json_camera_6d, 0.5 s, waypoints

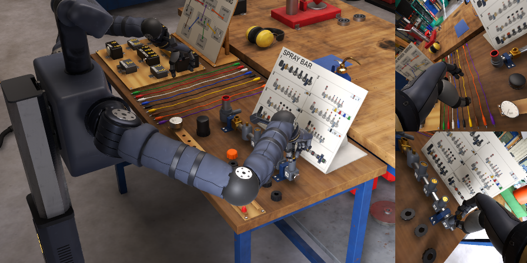R 300 77 1717, 7 81 58, 54 -52 66, 10, tips 15 33 124, 24 58 126, 6 59 125, -10 41 62, -21 40 56. L -57 -227 2033, 5 83 55, -79 37 -48, 60, tips 15 -9 124, 24 -84 125, 6 -85 126, -10 -40 66, -21 -39 60. Base. Camera 1985, -5 -83 -55
{"right": {"position": [0.300, 0.077, 1.717], "rotation": [-0.839, -0.261, 0.477, 0.539, -0.519, 0.664], "gripper": 0.010, "thumb": [0.015, 0.033, 0.124], "index": [0.024, 0.058, 0.126], "middle": [0.006, 0.059, 0.125], "ring": [-0.010, 0.041, 0.062], "little": [-0.021, 0.040, 0.056]}, "left": {"position": [-0.057, -0.227, 2.033], "rotation": [0.604, 0.411, -0.682, -0.795, 0.368, -0.483], "gripper": 0.060, "thumb": [0.015, -0.009, 0.124], "index": [0.024, -0.084, 0.125], "middle": [0.006, -0.085, 0.126], "ring": [-0.010, -0.040, 0.066], "little": [-0.021, -0.039, 0.060]}, "base": [0.000, 0.000, 0.000]}

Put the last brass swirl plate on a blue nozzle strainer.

{"right": {"position": [0.300, 0.078, 1.718], "rotation": [-0.837, -0.265, 0.479, 0.543, -0.519, 0.660], "gripper": 0.019, "thumb": [0.015, 0.028, 0.124], "index": [0.024, 0.063, 0.125], "middle": [0.006, 0.064, 0.125], "ring": [-0.010, 0.041, 0.063], "little": [-0.021, 0.040, 0.056]}, "left": {"position": [-0.058, -0.227, 2.033], "rotation": [0.599, 0.410, -0.687, -0.799, 0.360, -0.482], "gripper": 0.060, "thumb": [0.015, -0.009, 0.124], "index": [0.024, -0.084, 0.125], "middle": [0.006, -0.085, 0.125], "ring": [-0.010, -0.040, 0.066], "little": [-0.022, -0.039, 0.059]}, "base": [0.000, 0.000, 0.000]}
